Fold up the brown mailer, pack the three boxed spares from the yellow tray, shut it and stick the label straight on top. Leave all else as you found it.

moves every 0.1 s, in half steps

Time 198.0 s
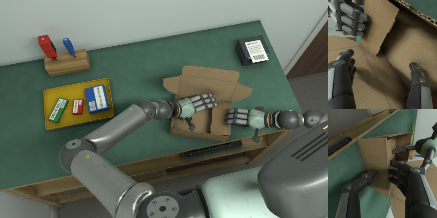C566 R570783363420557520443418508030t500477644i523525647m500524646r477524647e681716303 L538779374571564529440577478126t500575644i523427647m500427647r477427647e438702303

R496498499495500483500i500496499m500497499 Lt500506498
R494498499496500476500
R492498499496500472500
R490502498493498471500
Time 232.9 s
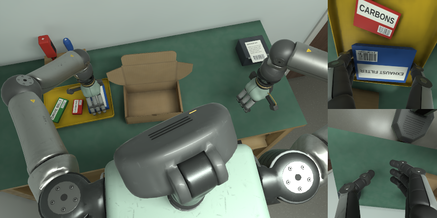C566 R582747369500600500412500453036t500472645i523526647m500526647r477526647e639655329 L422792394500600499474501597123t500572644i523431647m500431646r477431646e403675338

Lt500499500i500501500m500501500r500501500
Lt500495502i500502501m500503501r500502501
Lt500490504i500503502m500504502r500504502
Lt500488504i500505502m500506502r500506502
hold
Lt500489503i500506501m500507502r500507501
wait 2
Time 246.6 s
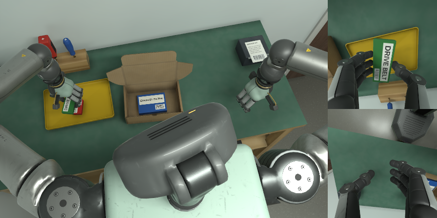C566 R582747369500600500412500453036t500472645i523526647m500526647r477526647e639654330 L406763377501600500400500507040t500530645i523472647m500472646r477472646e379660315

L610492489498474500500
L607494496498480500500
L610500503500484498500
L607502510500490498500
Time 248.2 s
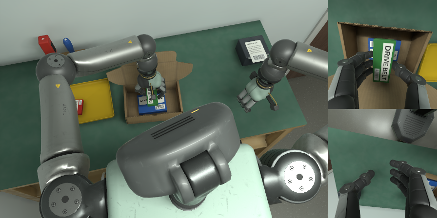C566 R582747369500600500412500453036t500472645i523526647m500526647r477526647e639655330 L485765388502600500401502489040t500530645i523472647m500472646r477472646e426666349

hold
hold
L500530498
L498560498
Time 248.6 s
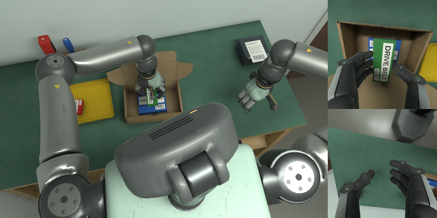C566 R582747369500600500412500453036t500472645i523526647m500526647r477526647e639655329 L485768389502600501401502489040t500530645i523472647m500472646r477472646e427668350

L495568497
L496560499
L497552496
L499538496
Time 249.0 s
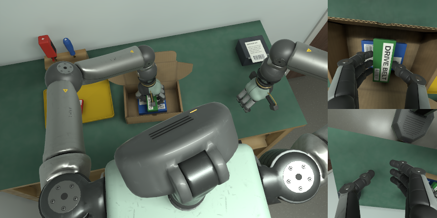C566 R582747369500600500412500453036t500472645i523526647m500526647r477526647e639655329 L484781389502600500401502489040t500530645i523472647m500472646r477472646e430676349

L499530496
L498522498t500493498i500504499m500504499r500504499
L497514496t500498500i500501500m500501500r500501500
Lt500501500i500499500m500499500r500499500
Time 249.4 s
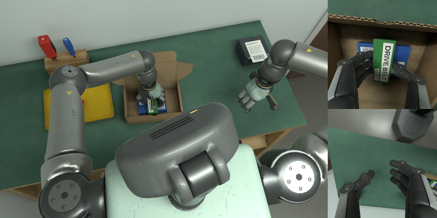C566 R582747369500600500412500453036t500472645i523526647m500526647r477526647e639655329 L485787389502600500401502490041t500530645i523472647m500471646r477471646e431679349

L498500498
Lt500501500i500499500m500499500r500499500
Lt500502500i500499500m500499500r500499500
Lt500504500i500497500m500497500r500497500
Lt500509500i500494500m500493500r500494500
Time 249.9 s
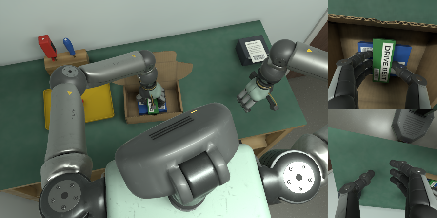C566 R582747369500600500412500453036t500472645i523526647m500526647r477526647e639655330 L485787389502600501401502490044t500531644i523469647m500469646r477469647e431680349

Lt500511500i500493500m500493500r500493500
Lt500511500
Lt500509500
Lt500507501
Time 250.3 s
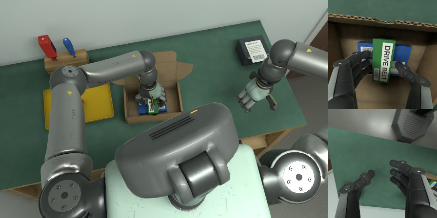C566 R582747369500600500412500453036t500472645i523526647m500526647r477526647e639655330 L485787389502600501401502490060t500541644i523463647m500463646r477463647e431680349

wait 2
Lt500502500
Lt500501500
Lt500499500
L497492496
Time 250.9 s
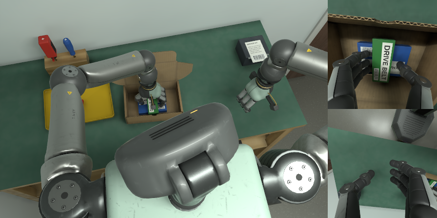C566 R582747369500600500412500453036t500472645i523526647m500526647r477526647e639655330 L484787389502600500401502490063t500543645i523462647m500462646r477462647e431679349

L498454498t500498500e490470503
L498412498t500497500e483442505
L489402496t500497500
L476412491t500499500i500501500m500501500r500501500
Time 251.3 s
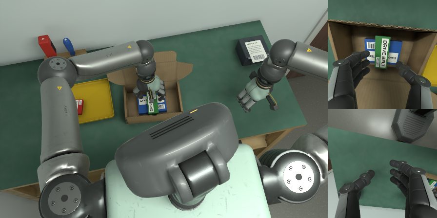C566 R582747369500600500412500453036t500472645i523526647m500526647r477526647e639655329 L483770388502600501401502490061t500541645i523462647m500462646r477462647e426670349

L453434487t500499500m500500501
L433456484t500496500i500502500m500502500r500502500
L412478479t500499500i500501500m500501500r500501500
L397492475498500502500t500498500i500501500m500501500r500501500
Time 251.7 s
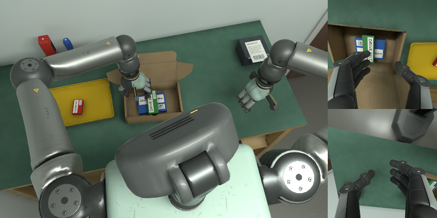C566 R582747369500600500412500453036t500472645i523526647m500526647r477526647e639655329 L467762385502600500401502489058t500539645i523464647m500463647r477463647e413663344

L393498474e429486460
L395496476500500502500
L393496474
L395496474500500502500
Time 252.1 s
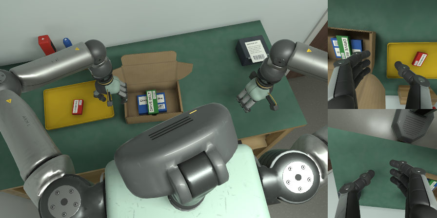C566 R582747369500600500412500453036t500472645i523526647m500526647r477526647e640655329 L444761379501600500401501489057t500539645i523464647m500464647r477464647e396661334

L396496480
L395498486500502502500
L394500498500504500500e463490459
L399502513500506500500
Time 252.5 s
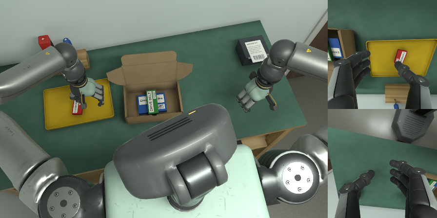C566 R582747369500600500412500453036t500472645i523526647m500526647r477526647e639655329 L424761377501600500400501491057t500539645i523464647m500464647r477464647e384660322

L401506527500508500500
L412518534502508498500
L426546530502508498500
L444566521
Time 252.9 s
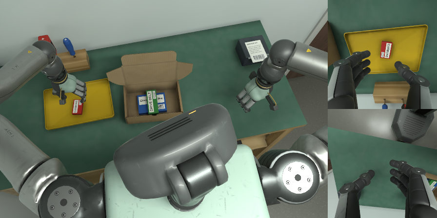C566 R582747369500600500412500453036t500472645i523526647m500526647r477526647e639655329 L405767384503600500400503497057t500539645i523464647m500464647r477464647e382662320

L471546510500502500500
L492514501
hold
hold
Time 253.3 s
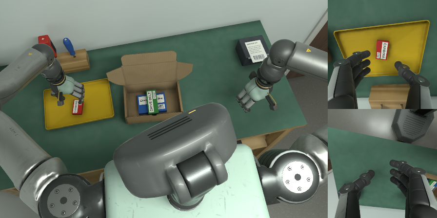C566 R582747369500600500412500453036t500472645i523526647m500526647r477526647e639655329 L401773385503600500400503498057t500539645i523464647m500464647r477464647e383665322

hold
hold
L503526495
L504554489
